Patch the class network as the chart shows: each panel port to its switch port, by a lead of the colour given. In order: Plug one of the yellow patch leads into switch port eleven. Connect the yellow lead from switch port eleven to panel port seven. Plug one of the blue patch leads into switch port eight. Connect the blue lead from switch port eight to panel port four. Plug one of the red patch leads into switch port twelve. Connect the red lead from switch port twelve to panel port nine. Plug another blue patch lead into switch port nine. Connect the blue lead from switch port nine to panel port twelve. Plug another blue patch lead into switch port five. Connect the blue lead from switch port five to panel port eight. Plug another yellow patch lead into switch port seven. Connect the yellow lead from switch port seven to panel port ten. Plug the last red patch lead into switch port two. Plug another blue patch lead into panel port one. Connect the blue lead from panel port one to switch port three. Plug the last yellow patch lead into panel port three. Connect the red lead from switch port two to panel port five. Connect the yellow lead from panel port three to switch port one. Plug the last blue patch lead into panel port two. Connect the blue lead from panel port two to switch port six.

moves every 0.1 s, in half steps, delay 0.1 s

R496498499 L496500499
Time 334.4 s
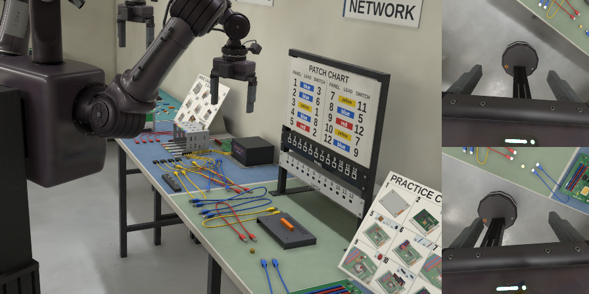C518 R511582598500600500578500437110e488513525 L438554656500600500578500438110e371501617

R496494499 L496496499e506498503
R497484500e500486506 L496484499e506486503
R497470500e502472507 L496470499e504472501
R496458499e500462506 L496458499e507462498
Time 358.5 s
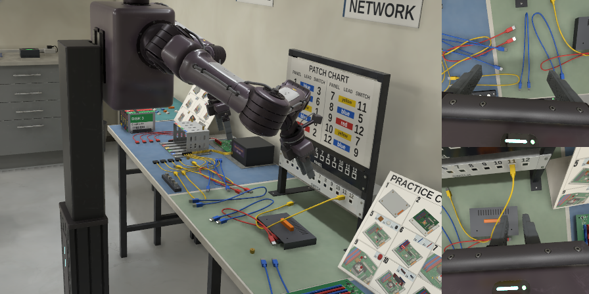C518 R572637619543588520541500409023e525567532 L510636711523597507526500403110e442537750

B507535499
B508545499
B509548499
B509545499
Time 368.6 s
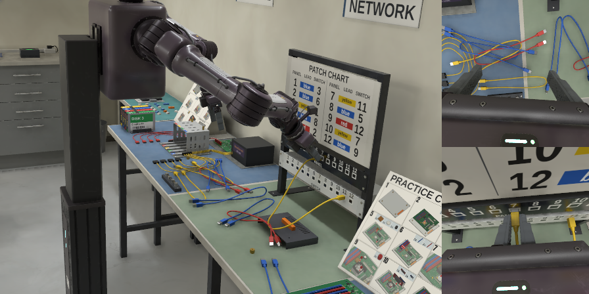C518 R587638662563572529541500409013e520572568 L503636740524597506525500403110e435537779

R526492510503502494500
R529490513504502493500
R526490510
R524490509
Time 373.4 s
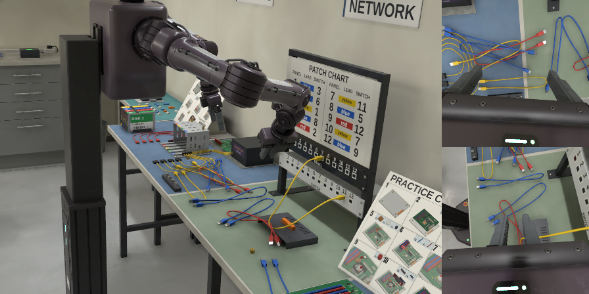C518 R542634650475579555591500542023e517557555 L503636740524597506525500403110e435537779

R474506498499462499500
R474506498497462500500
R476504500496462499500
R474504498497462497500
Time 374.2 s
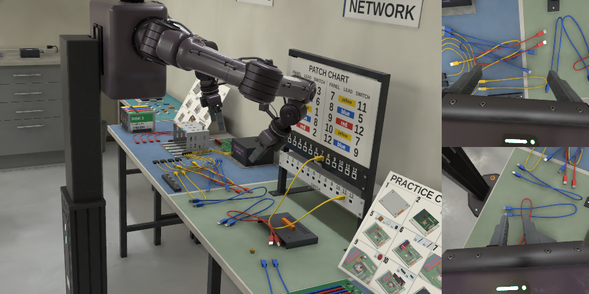C518 R532637650451582530552500585023e528555570 L503636740524597506525500403110e435537779

R476506497497462497500e528470550
R476506497497462497500e528470553
R476504500500462497500e525468553
R474504498500464497500e521464551
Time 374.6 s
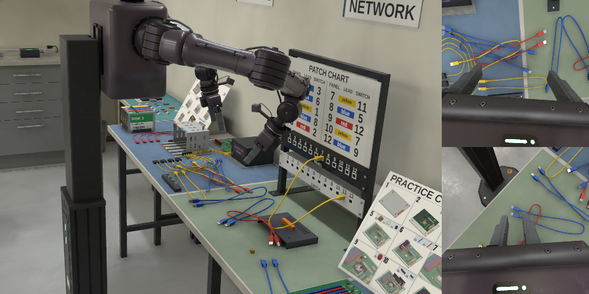C518 R527639649446583514525500597023e533548580 L503636740523597506525500403110e435537779

R474504498498464496500e517470553
R474506498500462497500e512484552
R476508497500462497500
R479516500500464497500
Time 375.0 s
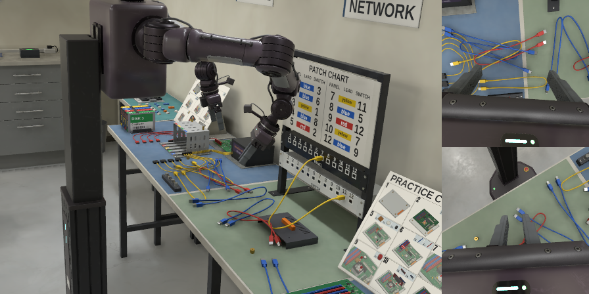C518 R522640649447584498496500600023e536544590 L503636740524597506525500403110e435537779

R485528502501462496500
R492548503501462496500
R499564507500462497500
R502570510500464497500
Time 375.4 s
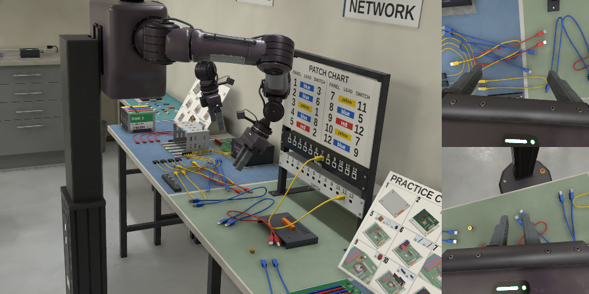C518 R519649650451586483468500595023e537547604 L503636740524597506525500403110e435537779

R502572510503464497500
R500572508503464497500
R500572506501468496500
R499572501503476497500
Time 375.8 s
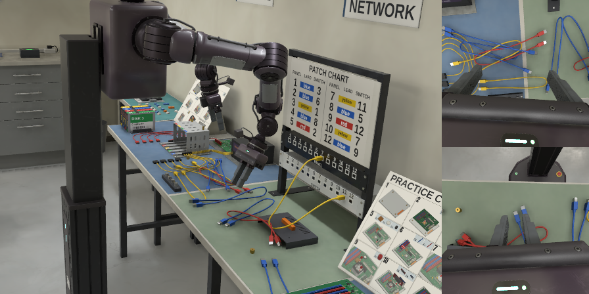C518 R520665652459587471443500582023e534556620 L503636740524597506525500403110e435537779

R494570497501486499500
R494556495
R496536496
R498518496501500499500
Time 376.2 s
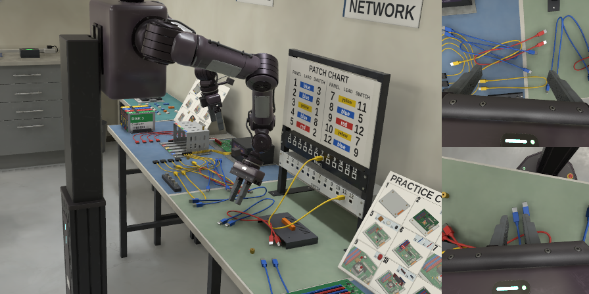C518 R519679652462587468436500577023e531564626 L503636740524597506525500403110e435537779

R498504496
hold
hold
hold
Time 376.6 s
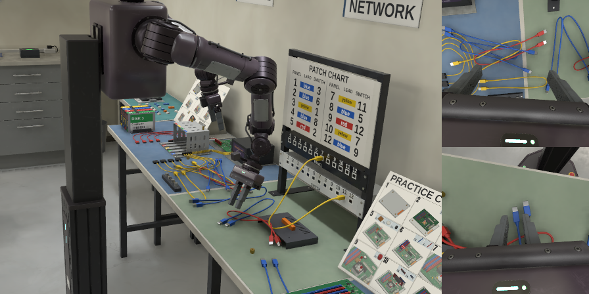C518 R519680652463587468436500576023e531564626 L503636740524597506525500403110e435537779

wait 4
R497524494508494497500e497522486
R496550496517488494500e493538475
R494558495517490494500e489542482
R497552497511492494500e483540492
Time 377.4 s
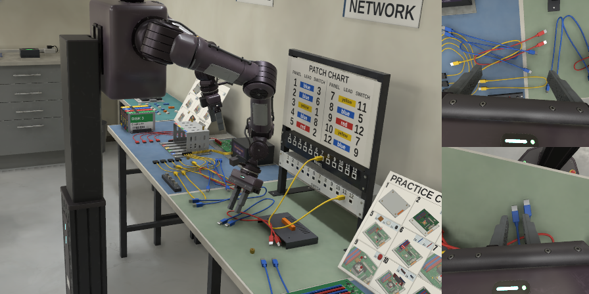C518 R519688652467590473431496573023e530570621 L503636740524597506525500403110e435537779

R497540497506496497500
R497526497
R499512499
hold
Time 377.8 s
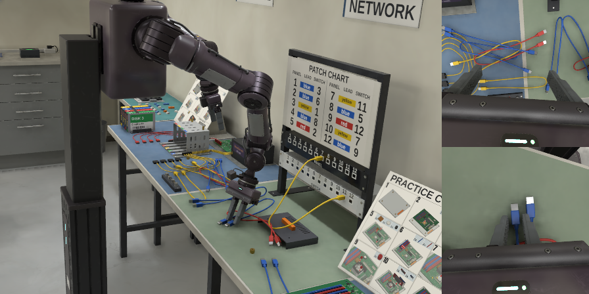C518 R519695652468592475430495571023e527574622 L503636740524597506525500403110e435537779

hold
hold
hold
hold
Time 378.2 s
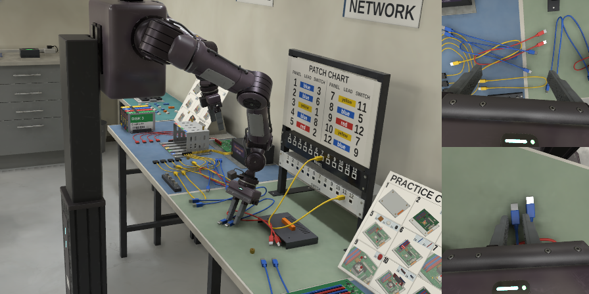C518 R519695652468592476430494571023e527574622 L503636740524597506525500403110e435537779

hold
R499508499500500497477
hold
R497508497
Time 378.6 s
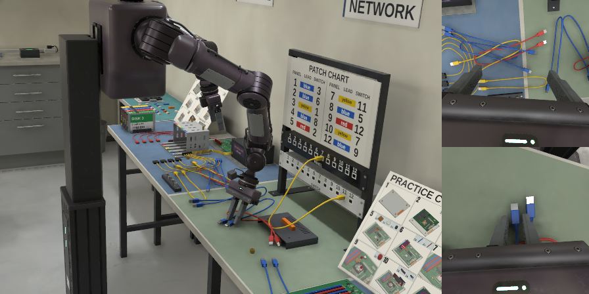C518 R519695652468592475430495571023e527575622 L503636740524597506525500403110e435537779

hold
hold
hold
hold
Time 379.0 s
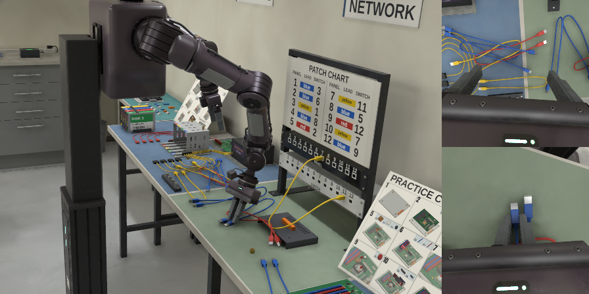C518 R519695652468592476429494571013e527575622 L503636740524597506525500403110e435537779

hold
hold
R503470497
R506438500
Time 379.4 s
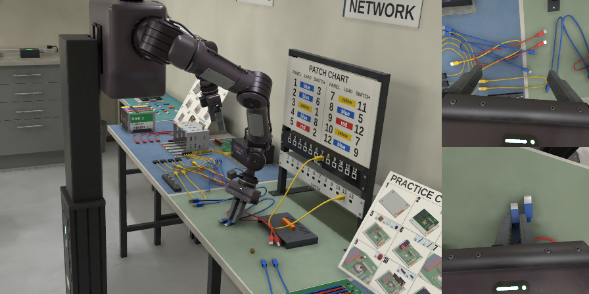C518 R519692652469592475430495571013e528573621 L503636740524597506525500403110e435537779

R504448501
hold
hold
R499498499
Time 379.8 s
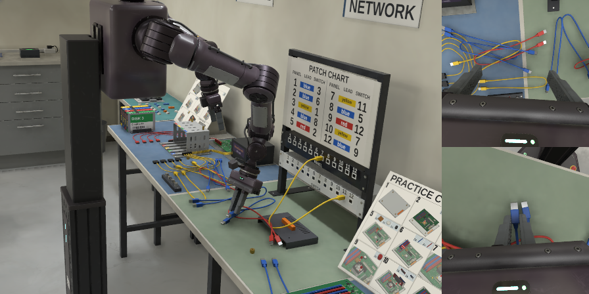C518 R520686653469592476430495571013e531569618 L503636740524597506525500403110e435537779

R500494497
R505474494500506500500
R512448490499514501500
R519430482497524503500
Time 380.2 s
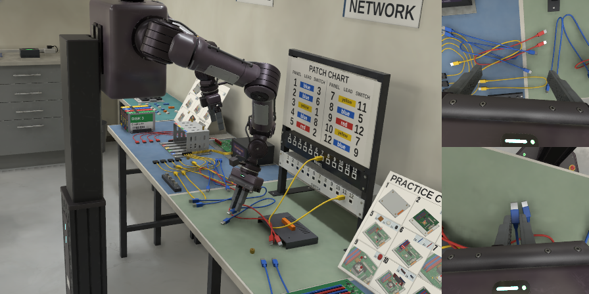C518 R521680652468592477433496574013e533565615 L503636740524597506525500403110e435537779

R524422476496532504500
R527420473494536503500
R528418472494538503500
R528418472496538504500e511444456
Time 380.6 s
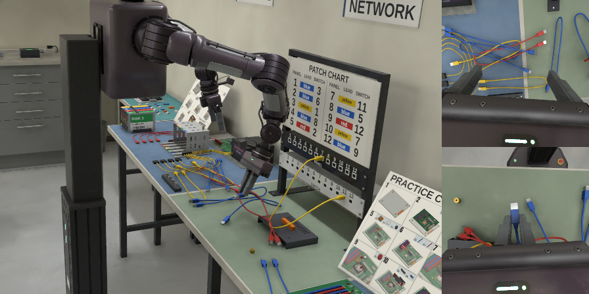C518 R528662647461590483456497590013e536556601 L503636740524597506525500403110e435537779

R528418472495538506500e505434462
R528418472495536506500e503440464
R527420473496536504500e498444460
R524432476496538504500e494458462
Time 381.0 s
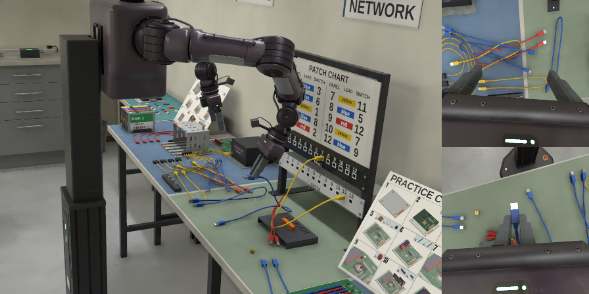C518 R534644641454589493483499599013e536542590 L503636740524597506525500403110e435537779

R520448481497538506500e493478464
R517472491500538503500e491494465
R513492498500538500500
R511502499500538500500
